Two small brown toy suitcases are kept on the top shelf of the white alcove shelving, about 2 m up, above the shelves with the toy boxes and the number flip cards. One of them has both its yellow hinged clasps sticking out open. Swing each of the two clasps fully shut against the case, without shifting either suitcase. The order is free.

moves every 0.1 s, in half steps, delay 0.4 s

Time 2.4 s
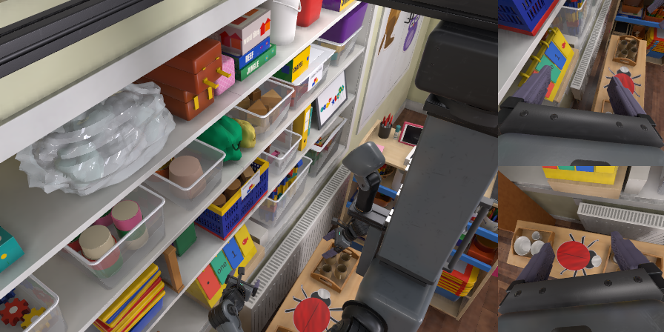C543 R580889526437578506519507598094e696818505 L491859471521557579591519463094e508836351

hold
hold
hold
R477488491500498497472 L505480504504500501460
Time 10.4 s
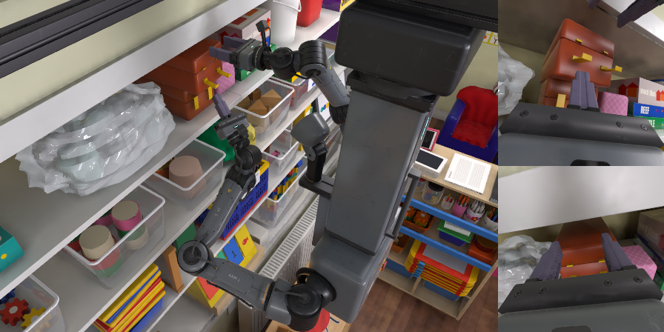C543 R472641531414502552552500586066e574693523 L469678522454436561580500560000e455760426

R455500524 L502436497
R464500518500498503500 L500448500
R475502514 L499462502
R486500509 L500480500
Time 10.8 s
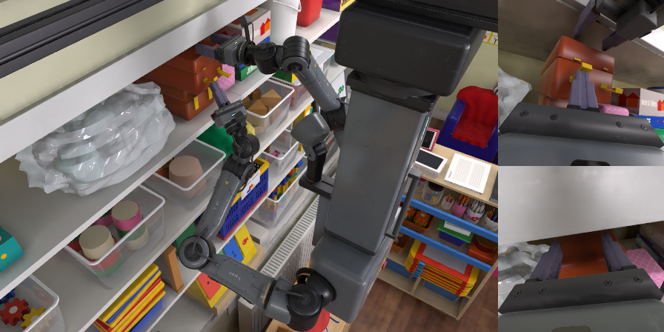C543 R461642537416505553553500585066e566693515 L468666522454436561580500560000e456757429

R496500502 L500494500
hold
hold
R500502500
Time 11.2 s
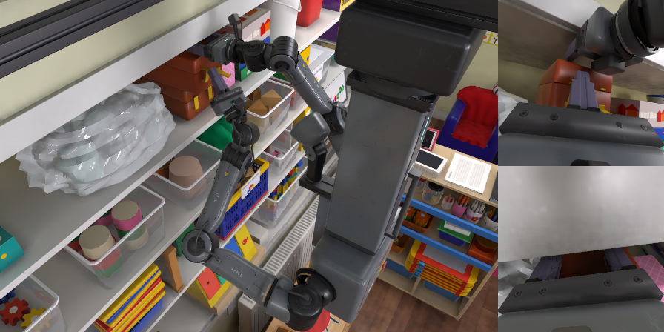C543 R454642540415504553553500585066e561695511 L468656522454436561580500560000e459751432

R499514502
R497526500
R498528503
R496532502
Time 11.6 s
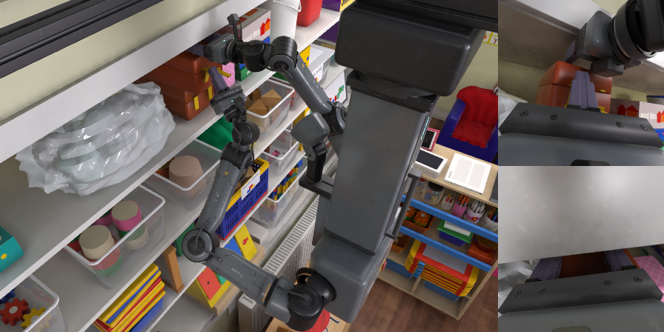C543 R454642540415504553553500585066e560695511 L468655522454436561580500560000e459751432

R496536502
hold
R492538504496500492500
hold
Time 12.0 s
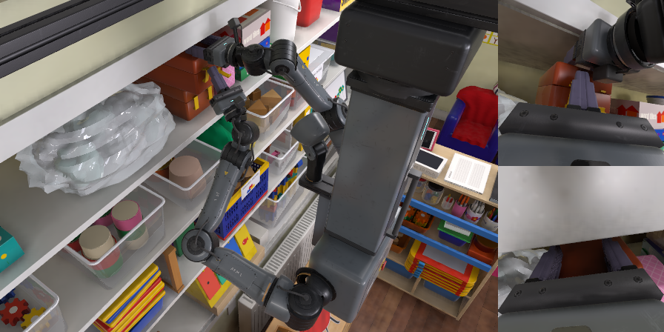C543 R454644540415501553553500585066e562696517 L468655522454436561580500560000e459751432

hold
L500502500
R491540506 L492502504
L483502510
